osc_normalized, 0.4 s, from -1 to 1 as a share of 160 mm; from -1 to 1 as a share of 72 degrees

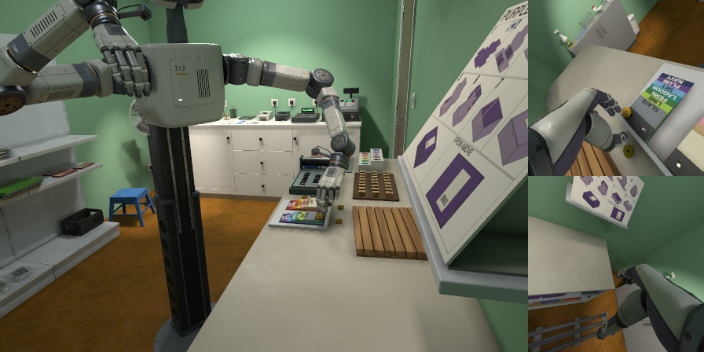R 456 -325 524, 0 0 -100, 100 0 0, 96, tips 15 -12 123, 21 106 124, 4 106 125, -13 107 122, -28 104 102. L 467 293 81, -1 0 -100, -27 96 1, 40, tips 15 -19 124, 24 -74 125, 6 -75 125, -10 -40 66, -21 -39 59. Base. Camera 1233 -605 559, -74 60 -29, 64 77 -5

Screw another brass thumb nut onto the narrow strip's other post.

[0.000, 0.000, 0.000, 0.000, 0.000, 0.000, -1.00, 0.000, 0.000, 0.000, 0.000, 0.000, 0.000, 0.000, 0.000, 0.000, 0.000, 0.000, 0.000, 0.000, 0.000, 0.000, 0.058, 0.164, -0.049, 0.000, -0.004, 0.363, 0.17, 0.000, 0.000, 0.000, 0.000, 0.000, 0.000, 0.000, 0.000, 0.000, 0.000, 0.000, 0.000, 0.000, 0.000, 0.000, 0.000, 0.000, 0.000]
